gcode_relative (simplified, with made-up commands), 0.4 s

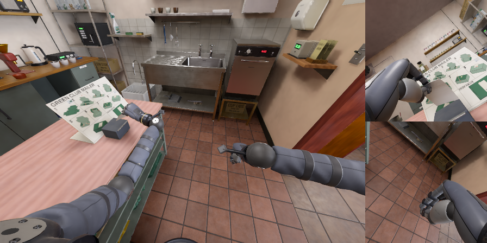R 491 -136 99, 0 1 -100, 100 0 0, 0, tips 15 41 124, 21 51 126, 4 50 125, -12 51 122, -28 53 109. L 624 466 186, 19 86 -47, -10 -46 -88, 0, tips 15 -43 123, 17 -51 126, 7 -45 63, -10 -42 56, -22 -42 51. Base. Camera 133 19 592, 75 17 -64, 23 -97 0

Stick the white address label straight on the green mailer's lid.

T2 G91 G1 X14.2 Y-53.5 Z2.5 A0.3 B0.3 C-16.5 S0.0
